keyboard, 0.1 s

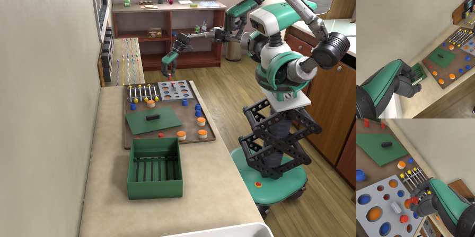R -51 666 1520, 0 100 0, -85 0 -53, 14, tips 15 30 124, 24 58 125, 6 61 125, -10 43 56, -22 42 51. L 208 296 1038, 0 100 0, 100 0 4, 5, tips 15 -32 124, 16 -60 125, 6 -44 75, -10 -40 66, -21 -39 60. Base. Camera 779, 0 54 84, 100 0 0

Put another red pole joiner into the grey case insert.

R> d4 f6 w21 x14
